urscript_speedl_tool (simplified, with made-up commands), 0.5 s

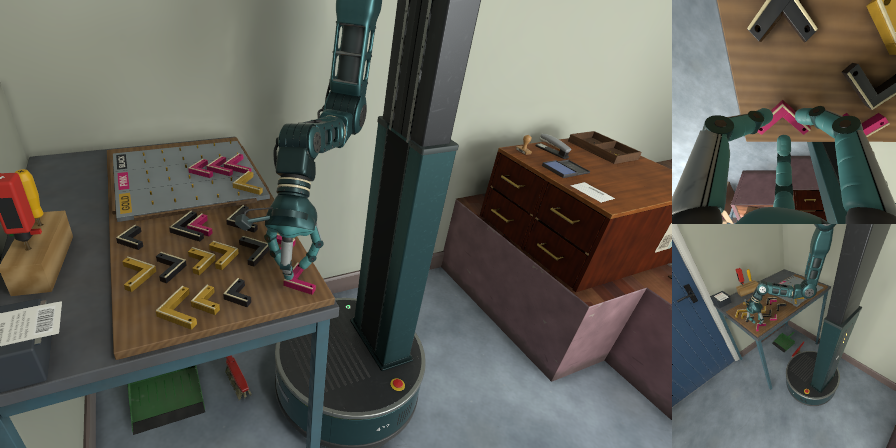R -53 560 699, 0 100 0, 11 0 99, 33, tips 0 -24 152, 21 12 152, -22 13 152. Base. Camera 1487, 4 55 84, 100 -6 0

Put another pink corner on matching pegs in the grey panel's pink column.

speedl(in_tool([-0.002, -0.002, 0.015, 0.00, 0.00, 0.00]), a=5)
rq_move(198)
set_thumb([0.000, 0.000, 0.000])
set_index([0.000, 0.000, 0.000])
set_middle([0.000, 0.000, 0.000])
set_base([0.000, 0.000, 0.000])
